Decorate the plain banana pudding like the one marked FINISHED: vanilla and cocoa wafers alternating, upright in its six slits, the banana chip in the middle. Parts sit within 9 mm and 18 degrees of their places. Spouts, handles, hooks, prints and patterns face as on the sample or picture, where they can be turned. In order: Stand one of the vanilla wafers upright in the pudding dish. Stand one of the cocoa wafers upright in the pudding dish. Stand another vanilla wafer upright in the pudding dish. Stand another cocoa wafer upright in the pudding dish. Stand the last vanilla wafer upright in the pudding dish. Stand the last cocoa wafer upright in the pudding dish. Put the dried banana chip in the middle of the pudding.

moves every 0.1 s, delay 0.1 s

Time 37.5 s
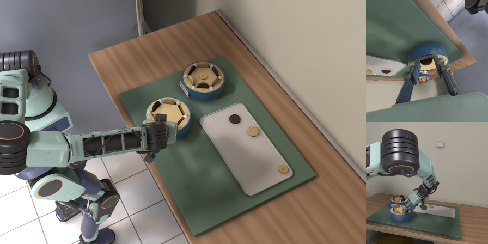C555 R492771437507577563401500510044e411684362

hold
R502495498
R504489497497498498500
R512484497490493493500
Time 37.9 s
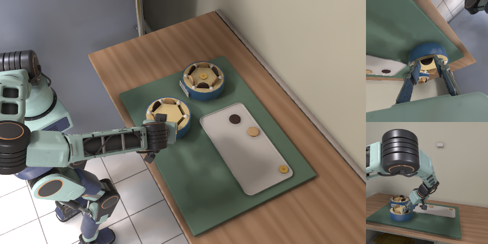C555 R492770436507577563401500511044e411684363

R521482500482487488500
R531483502478484485500
R537487503477482484507
R542491504478482483500
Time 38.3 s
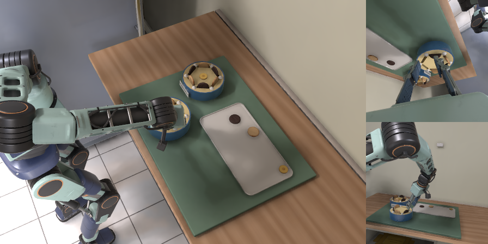C555 R501763436511588546402516492044e418671370

R547495506479482483500
R547499507480482485500
R550502508479482485500
R550505508479483484500
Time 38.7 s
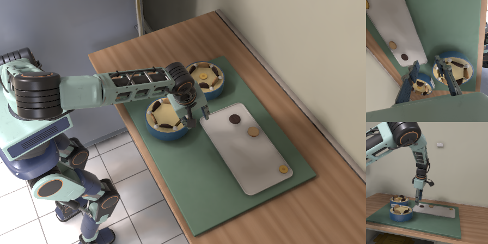C555 R523760439525595518417531454051e436662388

R549507508479484483500
R546509507478485483500
R544512507477485483500
R539515507476485483500e528507533
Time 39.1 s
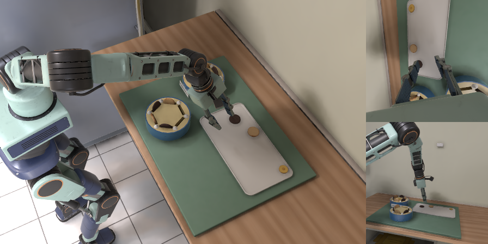C555 R541763442543590499436530429051e446661399

R536516507476486482500e529520523
R530518506476488481500e529533512
R526520506477489482500e529538512
R521521505482492485500
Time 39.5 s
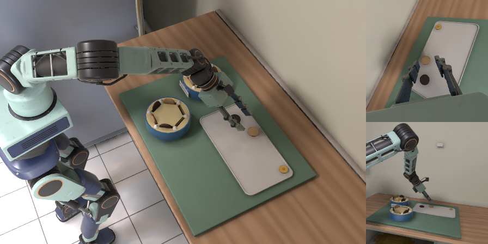C555 R557769445566572480459513410051e458668410

R516521502487495490500
R508517499493498495500
R503511498
R500505499
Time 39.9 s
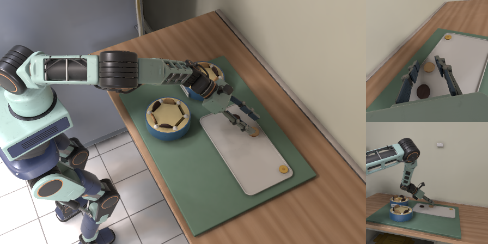C555 R565777447578556473468500405051e467680415

hold
hold
hold
hold
R501504500501500500500
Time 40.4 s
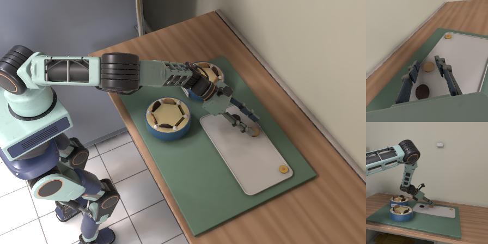C555 R565778447578556473468500405051e467681415

R503508499
R503512499
R502514500
R501511501
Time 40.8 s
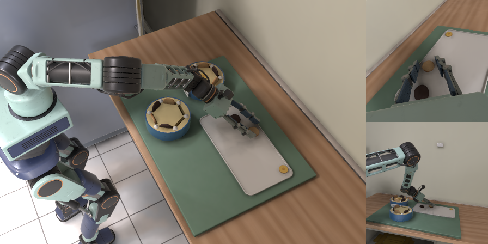C555 R566782447578556474468501405051e468684415

R501506500
hold
hold
hold
hold
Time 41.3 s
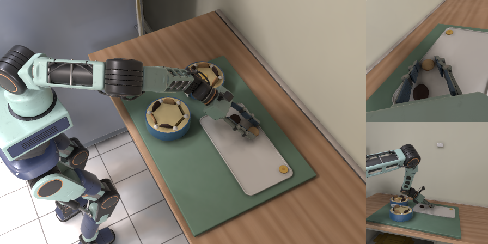C555 R566784447579556474468501405051e469686415

hold
R500501500
hold
R500500500
R500500500500500500490
R500500500500500500488
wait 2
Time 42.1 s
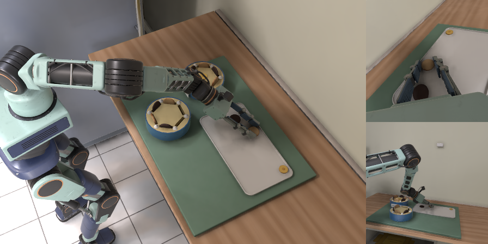C555 R566784447579556474468501405040e469686415

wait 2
R499495500
R498489499501500503500
R493481498506501510500
R487476497510501518500e480472481
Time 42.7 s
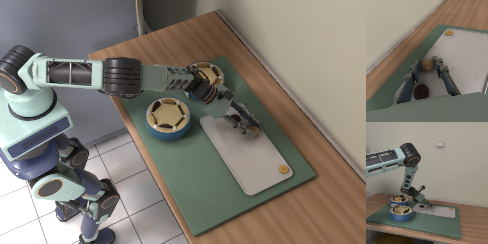C555 R566782447578557474468501405040e468684415

R481474498513502523500e478479474
R477475498514502525500e481485476
R471475500515503526500e483489479
R464477500515503526500e486495481
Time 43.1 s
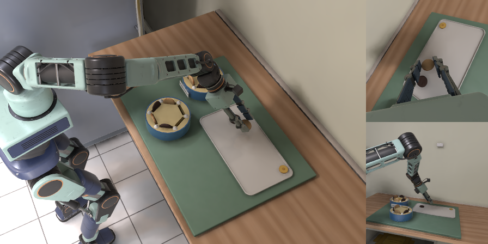C555 R558771445555582484464506407040e459674406

R458479500514503525500e488501481
R454481500513504524500
R452485500512504524500
R451488499512504525500
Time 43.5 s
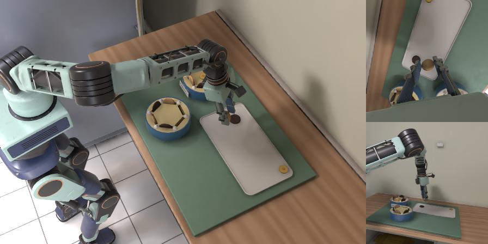C555 R538761445518598503455511412040e452673396

R451494499511505526500
R453499499511505528500
R458505499512505529500
R466510499512504528500
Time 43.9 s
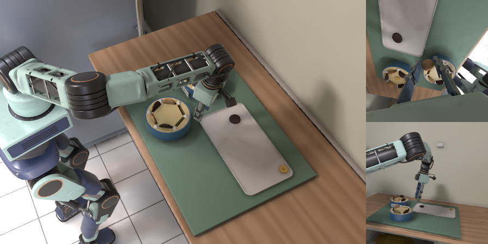C555 R520758445486597518446508416040e452678392

R475516500509502523500e515528504
R483519500506501517500e513518508
R491514500503501509500e508507507
R497508499e503500504
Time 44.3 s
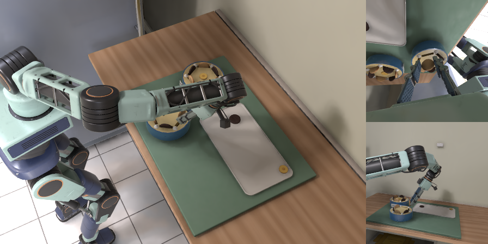C555 R509764445457584532441501419040e458689393

R499503499e501498502
hold
R500501500
hold
hold
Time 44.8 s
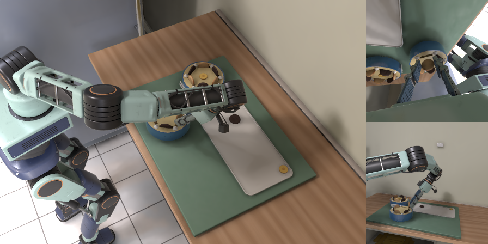C555 R508766445455583533441500419040e458689394

hold
R500503500
R500506500
R500509500
R500510501
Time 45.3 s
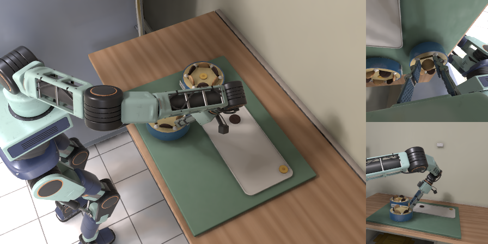C555 R508769445455583533441500419040e459690394

R500508500
R500504500500500500504
hold
hold
